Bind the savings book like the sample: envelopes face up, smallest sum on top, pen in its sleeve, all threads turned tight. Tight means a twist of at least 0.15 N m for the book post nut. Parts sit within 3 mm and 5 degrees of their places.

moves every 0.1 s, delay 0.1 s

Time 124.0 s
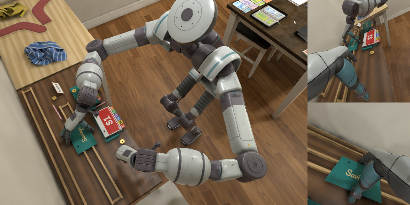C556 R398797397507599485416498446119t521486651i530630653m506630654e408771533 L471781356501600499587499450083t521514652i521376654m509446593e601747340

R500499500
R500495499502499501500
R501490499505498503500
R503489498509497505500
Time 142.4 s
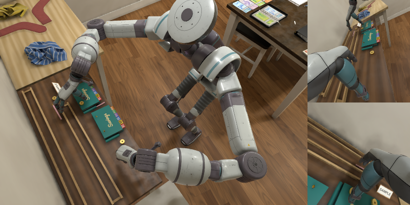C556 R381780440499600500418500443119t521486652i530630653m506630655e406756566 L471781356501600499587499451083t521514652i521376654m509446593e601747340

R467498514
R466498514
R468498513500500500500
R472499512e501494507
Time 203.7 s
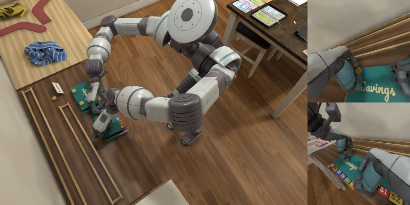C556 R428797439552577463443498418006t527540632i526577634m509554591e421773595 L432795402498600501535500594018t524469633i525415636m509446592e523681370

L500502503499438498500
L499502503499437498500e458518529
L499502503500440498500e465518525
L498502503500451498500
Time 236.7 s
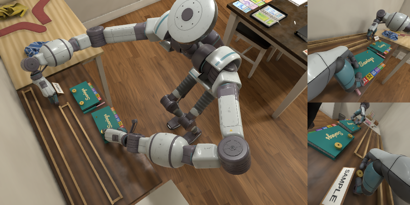C556 R347802459499600499558500418020t524530634i525587635m509554592e405762555 L448796406495577563600499509007t526462633i526422635m508445592e577714340

R500499500t500510500i501491501
Rt500509500i501489500
Rt500507500i501495500
Rt500496498i500498498
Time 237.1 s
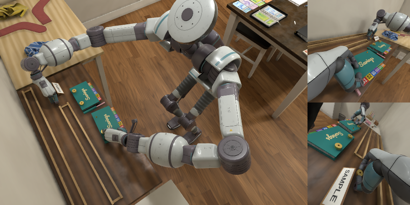C556 R347802459499600499558500418009t524538635i526579637m509554592e405762555 L447796406495577563600499509008t525462633i526422636m508445592e577713340

R499500499t501499496i501496496m500500497 Lt496502501
R499498499t501502496i501493495m500499496 Li499498500
R499494499i501495498 Lt495502501
R499491500t500506499i501494499m500500496
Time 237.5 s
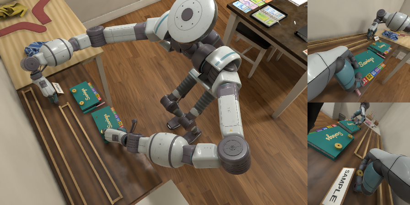C556 R347801459499600499558500418009t525536632i527577634m509554589e405761555 L447796406495577563600499509008t525462633i526421635m508445593e577713340

R499486500t500506499i501493499m500500496 Lt495502502
R499479499m500500496
R505472496500494500500t500507498i501492497m500500496
R515469492500485500500t500508498m500500496
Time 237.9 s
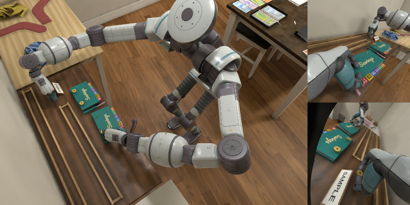C556 R347794459499600499558500419008t525536633i526576635m509554584e405758554 L447796406495577563600499509009t525462633i526420635m508445593e577713340

R528476485501474500500e495488479 Li500501500
R538488480501465501500t500508497m500501497e495492472
R544498477501459500500e497495468
R546501476501458500500e495483470 Li500501500
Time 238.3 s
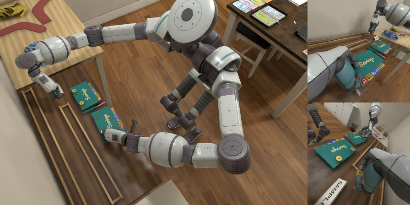C556 R359786453498600499584501446008t524536633i526576635m509555580e403755545 L447796406495577563600499509008t525462633i526421636m508445592e576713340

R546501476502457499500m500501499e495470472 Lt494503502
R547500476502457500500e495462473
R547500476501457499500e496459471 Lt494503501
R547501476501458499500e498456470
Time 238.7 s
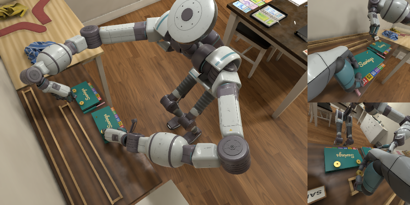C556 R378786445498600499600502502009t524537633i526576635m509556579e401742534 L447796406495577563600499509008t524462633i526421636m508445592e576713340

R547501477501458499500e501453468
R547501477501457500500e504450465
R547500477501457500500e508445462
R548500477501458500500e512443458 Lt495502502
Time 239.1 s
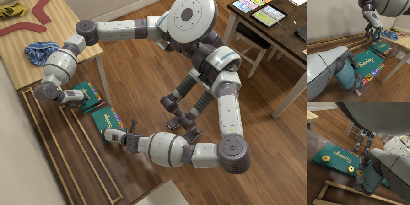C556 R399787435498600499577502564009t524537633i526576635m509556579e403722521 L447796406495577563600499509009t524462633i526421636m508445592e576713340

R546500478501460500500e514452459
R544502479501462500500e512472463
R537507483501471500500e509492471 Le502504499
R525512487501484500500e505502481
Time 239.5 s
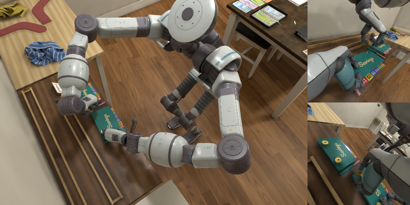C556 R416787428498600499539502592009t524537633i526576635m509556579e408709507 L447796406495577563600499509008t524462633i526421636m508445592e576713340

R513512492500494499500
R505509497500499499500
hold
hold
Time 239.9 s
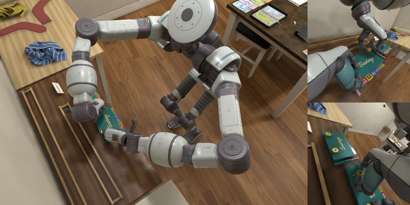C556 R421790426499600499531501595009t524537633i526576635m509556579e409711504 L447796406495577563600499509009t524462633i526421636m508445592e576713340

R499501500
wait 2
R499501499
R499502499
hold
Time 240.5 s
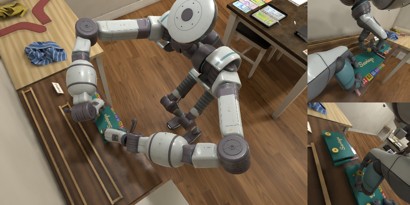C556 R421790426499600499531501595009t524537633i526576635m509556579e409711504 L447796406495577563600499509008t524462633i526421636m508445592e576713340

R499501499
hold
hold
R496504500
R492506500
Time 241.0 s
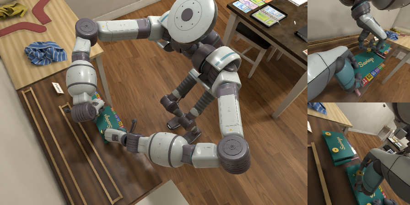C556 R421791426499600499531501595009t524537633i526576635m509556579e409711504 L447796406495577563600499509008t524462633i526421636m508445592e576713340

R492507501
R495505500
R498505500
R499505499
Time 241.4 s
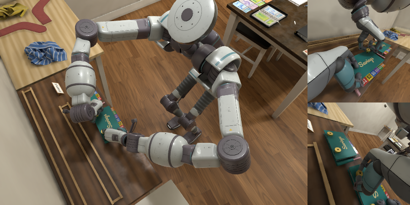C556 R418793426499600499531501595009t524537633i526576635m509556579e408713504 L447796406495577563600499509008t524462633i526421636m508445592e576713340

R500504500
R501503500
R500502499 Lt496503501
R498502498t501507498i501492496
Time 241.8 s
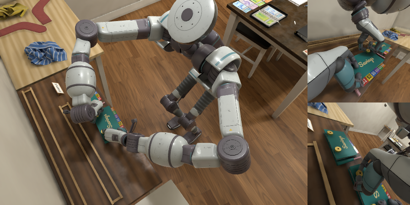C556 R419794426499600499531501595009t524537633i526576635m509556579e408713504 L447796406495577563600499509008t524462633i526421636m508445592e576713340

R498503499
R500503500
Lt496502501
hold
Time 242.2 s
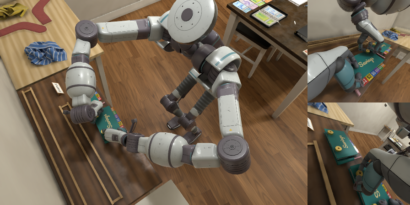C556 R418795426499600499531501595009t525536633i526576635m509556579e408714504 L447796406495577563600499509009t524463633i526421636m508445592e576713340

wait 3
R500501499t501509497i502491497 Lt496501501
R500502499i502491496
Li500500499
R499503499500502500500
R499503499500512500500e499501503
R499503499500525500500
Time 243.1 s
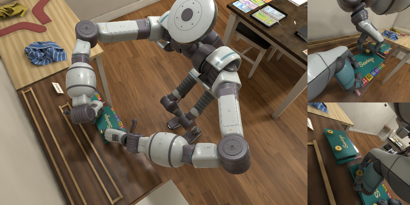C556 R419795426499600499536501593009t525536633i527576635m509556579e408714504 L447796406495577563600499509008t524462632i526421635m508445592e576713340

R499502498500542500500e495505515 Li500500501
R499502497500555500500e492508527
R498502497500562500500e491504537
R498502498499563499500
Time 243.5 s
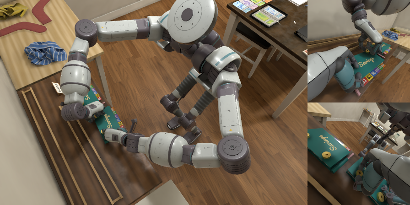C556 R418795425497600500581502559009t525536633i527575634m509556579e405716513 L447796406495577563600499509009t524462632i526421635m508445592e576713340

R497501498499563499500e491501555
R497502499499563499500e494496561
R497502499499563500500e497490561 Le500503499
R497502500499562500500e500485561 Lt496501502
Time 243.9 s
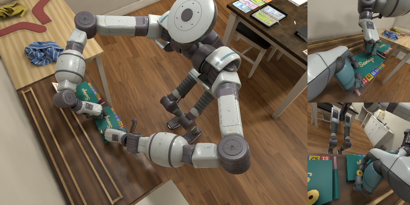C556 R418795424498600503597503477009t525536634i527575634m509556579e402714534 L447796406495577563600499509008t524462632i526421636m508445592e576713340

R498502501498556499500e504482552
R498501500498550500500
R498502501498544500500e510466528
R499501501498537500500
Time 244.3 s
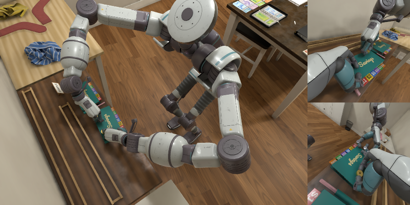C556 R417795425500600503555503417009t525535634i527575634m509556579e404704549 L447796406495577563600499509008t524462633i526421636m508445592e576713340

R499502501499532500500
R499502500500529501500e516449491
R499502500500528501500e524433475
R499502501500525501500e525438472
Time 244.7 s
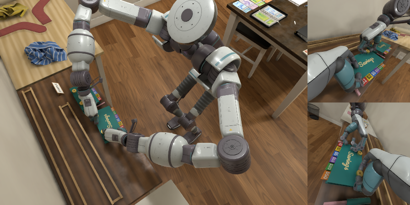C556 R416795425501600502510502400009t524535634i527575634m509556579e411684547 L447796406495577563600499509008t524462633i526421636m508445592e576713340

R499502501500521501500e518461481 Lt497501501
R499502501500518500500e509482491
R499502501500517500500e502496499
R500502500500517501500t502510496i500492498e495510507
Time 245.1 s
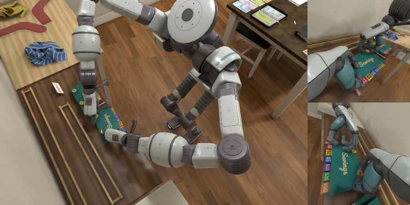C556 R416795425502600501486501401009t524536633i527575634m509556579e415675543 L447796406495577563600499509008t524462633i526421636m508445592e576713340

R500502500500517501500e489524514
R499502500500518501500e487529515
R499502500500522501500e485536514
R500502500500532501500e482546510
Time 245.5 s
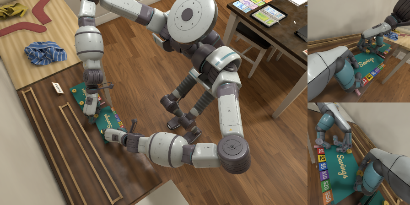C556 R416795426502600501463502407009t524536633i527575635m509556579e411685548 L447796406495577563600499509008t524462633i526421636m508445592e576713340

R499502501500541500500
R499502501500548500500
R501502501501554501500e498501452
R501502501501559501500e502496439
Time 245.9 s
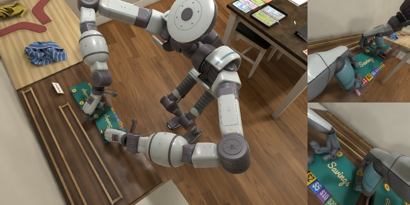C556 R416795426503600499418502442009t525536633i526575635m509556579e407694541 L447796406495577563600499509008t524462633i526421636m508445592e576713340

R501502500502562501500
R502502500502563501500e506502433
R502502500502563501500e508505437 Lt497502501
R502501499502563501500e509506444
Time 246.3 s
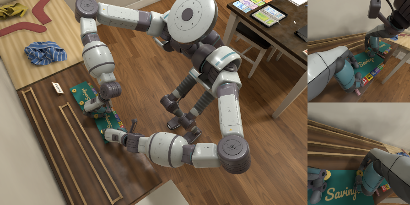C556 R417795427502600497403502523009t525536633i526575635m509556579e409695518 L447796406495577563600499509008t524462633i526421636m508445592e576713340

R502501499502563500500e510507450 Li500500499
R502501498502552500500
R501502498502534500500e506503477
R501502499502519499500e511486481
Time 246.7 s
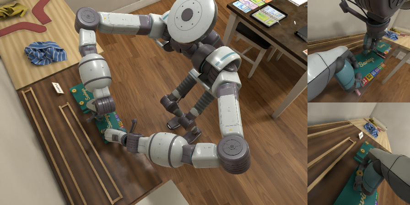C556 R418795427499600497446502584009t525536633i526575636m509556579e412697504 L447796406495577563600499509008t525462632i526421635m508445592e576713340

R501502499501513499500e527455472 Lt496501502i500500501
R500501499501513500500e537444466
R499500499500510500500e532457472
R499501499500506500500
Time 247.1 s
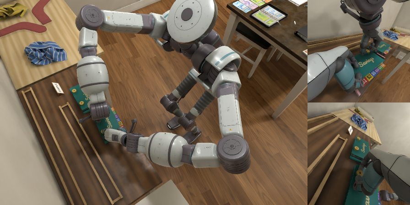C556 R418795427499600499464501593009t525536633i526575635m509556579e424680494 L448796406495577563600499509008t524462633i526421636m508445592e576713340

hold
hold
hold
Rt501507498i501493497
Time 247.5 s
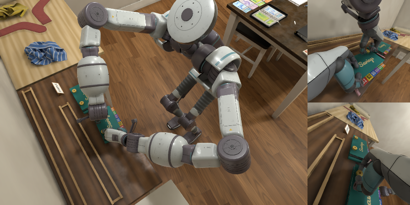C556 R418795426499600498467501594009t525536633i526576636m509556579e425679493 L447796406495577563600499509008t524462633i526421636m508445592e576713340

R499501500t500502499i500498499
Rt500499500i500501500
hold
R499500500t500499500
R499500500500498500500t500499500i500501500
R499499500500488500500t500497500i500503500e491508511
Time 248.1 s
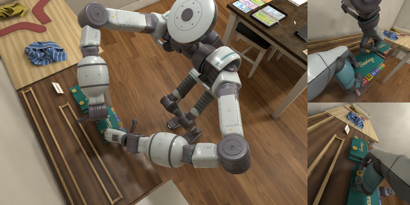C556 R418795426499600498466501594012t525534634i526577636m509556579e425678493 L447796406495577563600499509008t524462633i526421636m508445592e576713340

R498499500500475500500t500493499i499509499m500499504e481518523
R497501501500458499500t499494499m500500507e469532540
R497501500500446499500t499498500i499505500m500500507e468534549
R497501500499440500500t499502500i500501500m500500507e472530556 Lt496502501
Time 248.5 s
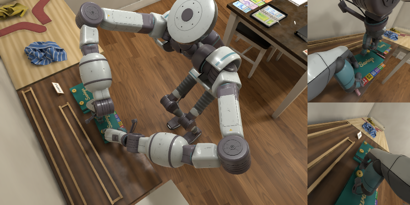C556 R418795427501600499424501565022t525528633i525586635m509555585e415689506 L447796406495577563600499509008t524462633i526421636m508445592e576713340

R497500499499438500500t500503500m500499506
R497500499499438500500t500502500m500499505e488503561
R497500498499438500500m500500503e492499564
R498500499498439500500e494504567
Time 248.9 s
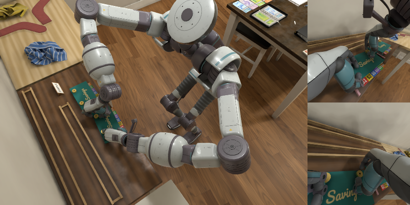C556 R417795426501600501403501475019t524531633i526586635m509554592e408692528 L447796406495577563600499509008t524462632i526421636m508445592e576713340

R498501499498440499500e496508566
R498501499499446499500m500500501 Li499500499
R498501498499453499500e501504541
R499501498499458499500
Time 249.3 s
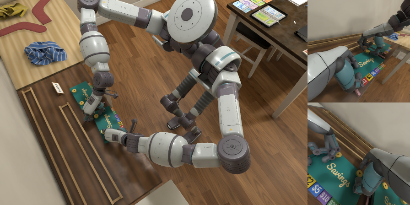C556 R416795426500600502438502422019t524531633i526586635m509555593e407694549 L447796406495577563600499509008t524462632i526421635m508445592e576713340

R499500498499464498500 Lt496501502
R499500498499469498500e502497511
R499501498499473498500 Li500500501
R499501497499474499500e497513507
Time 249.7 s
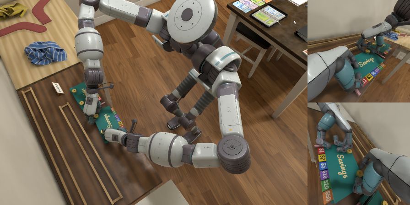C556 R416795425500600502478502402019t524531633i526586635m509555593e408693553 L447796406495577563600499509008t524462633i526421635m508445592e576712340

R499501497499474499500e491536514
R499501498499473499500e489548513
R499500499499472498500e490549508
R500501499500471499500
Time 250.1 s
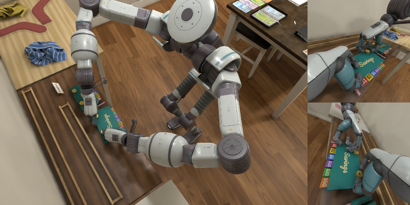C556 R416795425500600501515501401019t524531633i526586635m509555593e404708558 L447796406495577563600499509008t524462633i526421636m508445592e576713340

R500501498500471499500
R501501498500467499500 Lt497502501
R501502499501462499500e494525477
R501501499500458500500
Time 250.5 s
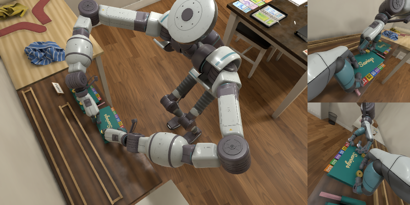C556 R417795425500600501557501418019t524531633i526586635m509555593e402720553 L447796406495577563600499509008t524462633i526421636m508445592e576712340

R501501498500452500500e495517457 Li500500499
R502501498501445500500e497512447
R502501498502440500500e500506439
R502501499502438500500
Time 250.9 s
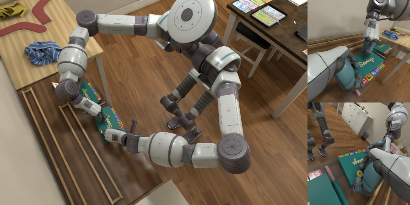C556 R418795425499600500597501477019t524531633i526586635m509555593e401726535 L447796406495577563600499509009t524462632i526421635m508445592e576712340

R502501500502438500500e506496437 Lt497501502
R501502501502438501500e509487442 Li500500501
R500500501502438502500
R500500501502438502500e511480457
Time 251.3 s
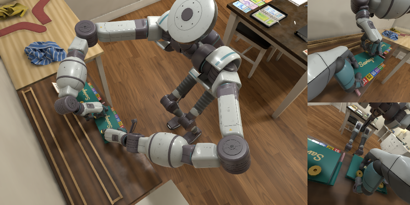C556 R418795425500600498581501558019t524531633i526586635m509555593e404724514 L447796406495577563600499509008t524462633i526421636m508445592e576712340

R500501501502447502500e510474468
R499500501502459502500e511463475
R498501501501476502500e508471487 Lt496501501
hold
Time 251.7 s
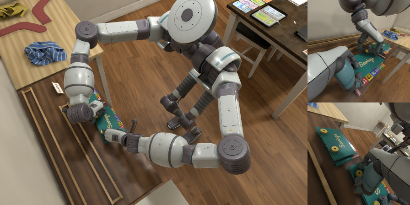C556 R419795425500600499535502594019t524531633i526586635m509555593e408713504 L447796406495577563600499509008t524462633i526421636m508445592e576713340

hold
hold
Li500500499
Rt500503500i500497500
R499502500t500505500i500495500
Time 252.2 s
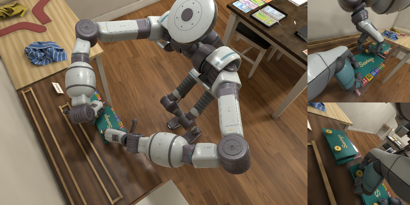C556 R419795426499600499534502594018t524531633i526585635m509555593e408712504 L447796406495577563600499509008t524462633i526421635m508445592e576713340

hold
Ri501495500
Rt500497500i501495500 L500506500
Ri501495500 Lt497502501
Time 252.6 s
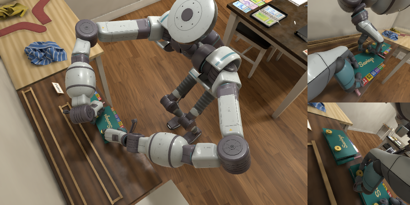C556 R418795426499600499534502594012t524534633i526578635m509555593e408713504 L447796406495577563600499509008t524462633i526421635m508445592e576713340

Ri500495500
Rt500501500i500499500 Li500500501
R500501499500504500500t500504499i500497498m500500498
R500501498500515500500t500508498i501494497m500499496
R499501498500530500500t501508497i502493496e496507508
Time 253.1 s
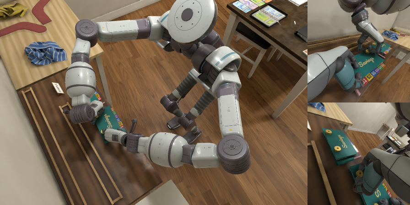C556 R419795426498600499537502593010t524534633i527576635m509555592e408713505 L447796406495577563600499509008t524462632i527421635m508445592e576713340

R498501497500546499500i501493497m500500496e494507518 Lt496501502
R498501497500557499500t501508498i502491497m500500496e492505529 Li499500500
R498500497500561499500i501491497m500500496
R498501499500562500500m500500496e490504549
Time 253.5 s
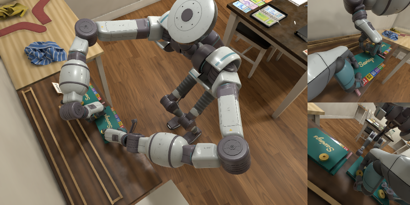C556 R418796425498600501586502551008t524536633i527575635m509554586e405716514 L447796406495577563600499509008t524462633i526421635m508445592e576713340

R497501499499562500500t501508497m500500496e492498556
R497501500498563500500
R497501500498563499500m500500496e498488563
R497501501498560499500
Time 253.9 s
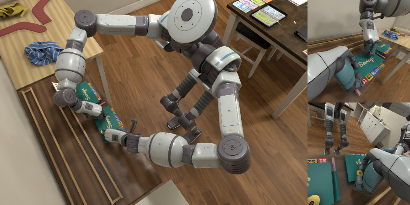C556 R417796424498600503595503468008t524536633i527574635m509554582e402713536 L447796406495577563600499509008t524462633i526421635m508445592e576713340

R497501501498554500500e506475546
R497501501498549500500m500502499e509468535
R498501502498541500500
R499501502498531500500e511464510
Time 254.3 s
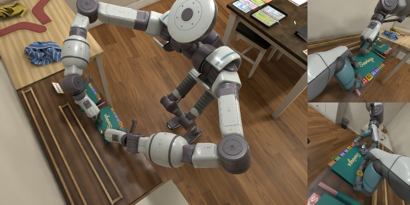C556 R416795424500600503549502413008t524536633i527575635m509555579e405701550 L447796406495577564600499509008t524462633i526421635m508445592e576713340

R499501502499525501500 Lt497502501
R499502501500522501500
R499502501500522501500
R498502501500522501500e522448476
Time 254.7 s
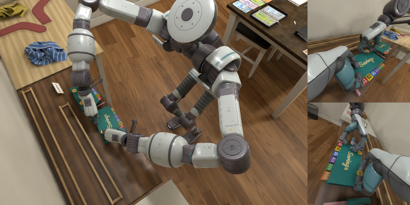C556 R416796425501600502516502401009t524536633i527575635m509556579e411685547 L447796406495577564600499509008t524462633i526421635m508445592e576713340

R499501502500520501500e518462481
R499502502500517500500e510480491
R499502502500516500500e503494499
R499502501501516501500e497506504
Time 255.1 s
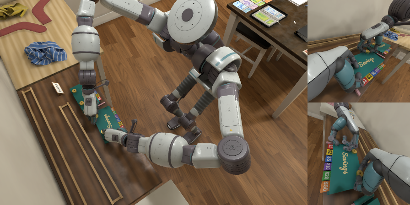C556 R416796425502600501489501401009t524536633i527575635m509556579e415675543 L447796406495577564600499509008t524462632i526422635m508445592e576713340

R499502501501516501500e492517511
R499501501500516501500e489524515 Li500499500
R498501501500517501500e488527515
R499502501500522501500e485536514
